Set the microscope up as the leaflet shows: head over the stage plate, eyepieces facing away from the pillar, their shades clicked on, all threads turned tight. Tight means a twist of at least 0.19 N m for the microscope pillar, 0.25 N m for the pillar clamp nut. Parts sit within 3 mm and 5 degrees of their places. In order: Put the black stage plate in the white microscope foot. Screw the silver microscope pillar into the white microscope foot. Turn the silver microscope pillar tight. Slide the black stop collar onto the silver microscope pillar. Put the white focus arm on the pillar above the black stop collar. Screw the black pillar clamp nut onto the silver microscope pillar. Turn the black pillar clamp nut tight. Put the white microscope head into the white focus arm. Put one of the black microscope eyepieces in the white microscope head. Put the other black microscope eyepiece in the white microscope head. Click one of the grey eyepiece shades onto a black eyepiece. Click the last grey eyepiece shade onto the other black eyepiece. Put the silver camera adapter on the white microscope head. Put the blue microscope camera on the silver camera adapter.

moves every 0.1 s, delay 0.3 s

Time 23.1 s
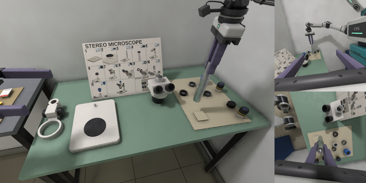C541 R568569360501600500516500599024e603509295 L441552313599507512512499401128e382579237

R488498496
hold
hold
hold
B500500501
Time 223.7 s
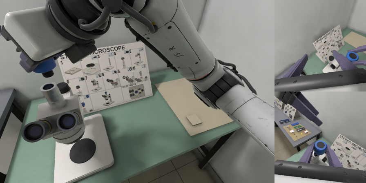C541 R447534316426555539546500589046e548549311 L415521326519565574597500476103e369530235

hold
R500507499
R500514499500499499500
R501517499
R501516500
R500514500
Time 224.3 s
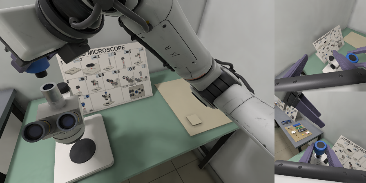C541 R445533314425554538545501589046e546548311 L415521326519565574597500476103e369530235

R500510500
R500508500
R500506500
R500503500
hold
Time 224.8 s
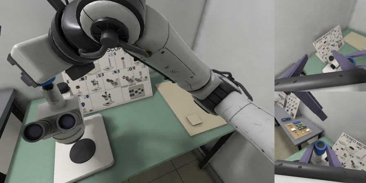C541 R445542314425555537544500590046e548554311 L415521326519565574597500476103e369530235

hold
R500503500
R500507500
R501507500
R501504500500500500517
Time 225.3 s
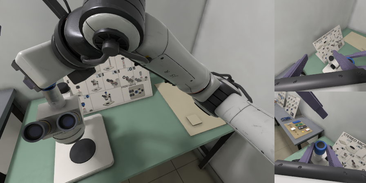C541 R445544314425555537544500590046e549555310 L415521326519565574597500476103e369530235

R500502500
R500501500
hold
hold
hold
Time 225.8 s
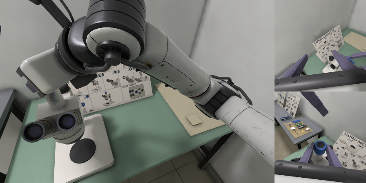C541 R445546314425555537544500590046e550557310 L415521326519565574597500476103e369530235

R501499499
R505496497
R512492495
R525489495
R537489496500501499500e520498502
R545496504499502498500e527503500
R548504512498503497500
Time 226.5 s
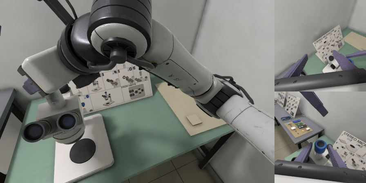C541 R447545313425555537544500590063e551556310 L415521326519565574597500476103e369530235

R549511519498503497500
R548515522499503497500
R546517524499503497500
R545518525498504497500
R544519525498504497500
